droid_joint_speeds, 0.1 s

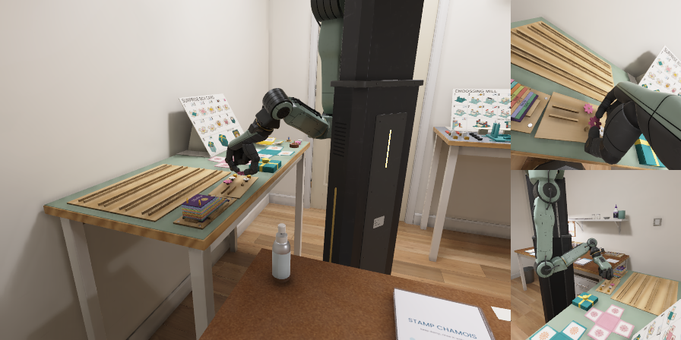R joints -106 -14 127 -38 -105 71, 112 318 44, 0 0 -100, 93 37 0, 10, tips 23 35 129, 24 75 130, 8 52 80, -13 49 72. Torso joints 664. Base. Camera -705 721 342, 84 -46 -30, -49 -87 -1

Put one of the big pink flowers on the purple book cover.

[-0.16, 0.32, -0.07, 0.02, -0.04, -0.34, 1.00, 0.000, 0.000, 0.000, 0.000, 0.000, 0.000, 0.000, 0.001, -0.012, 0.000, 0.001, -0.010, 0.000, 0.000, 0.000, 0.00]
